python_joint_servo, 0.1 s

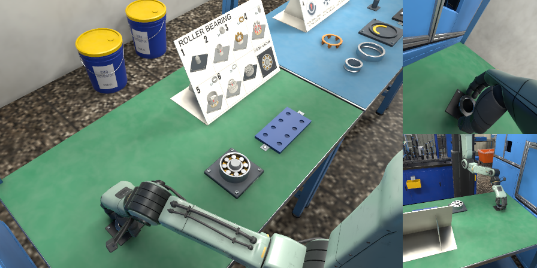R joints -26 -2 99 -14 -62 24, 527 192 27, 0 0 -100, 100 9 0, 59, tips 20 16 149, 31 95 150, 8 95 150, -14 49 80. Torso joints 750. Camera 108 288 818, 50 -43 -76, -64 -77 1
arm.servo_j([-0.461, -0.043, 1.723, -0.250, -1.078, 0.422])
arm.gripper.move(0.059)
arm.move_thumb(0.020, 0.016, 0.149)
arm.move_index(0.031, 0.095, 0.150)
arm.move_middle(0.008, 0.095, 0.150)
arm.move_ring(-0.014, 0.049, 0.080)
torso.move(0.750)

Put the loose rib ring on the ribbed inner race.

arm.gripper.move(0.052)
arm.move_thumb(0.020, 0.020, 0.149)
arm.move_index(0.031, 0.090, 0.150)
arm.move_middle(0.008, 0.090, 0.150)
